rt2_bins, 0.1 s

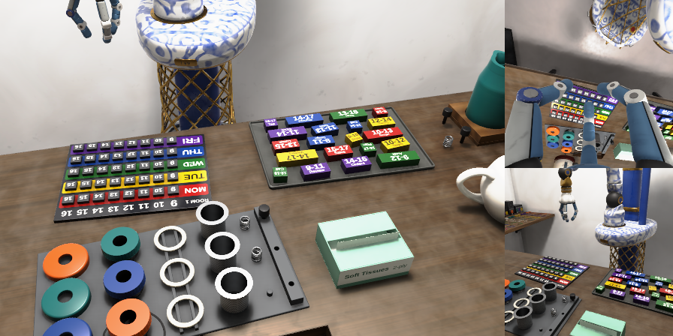R 380 -112 226, 0 0 -100, 0 100 0, 39, tips 0 -36 147, 20 12 147, -20 12 147. Base. Camera 1358 249 706, -75 -2 -66, -4 100 1

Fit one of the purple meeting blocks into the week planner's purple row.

0 128 128 128 128 128 128 186 128 128 128 128 128 128 128 128 128 143 141 128
